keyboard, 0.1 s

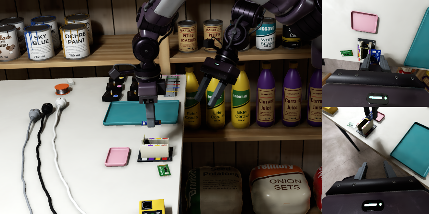R 92 623 1394, -50 77 -40, -62 0 78, 48. L -65 616 1267, 0 100 -1, 2 1 100, 27. Camera 704, -3 42 91, 100 6 0

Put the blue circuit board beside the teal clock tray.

L> d10 f4 w18 q6 x27
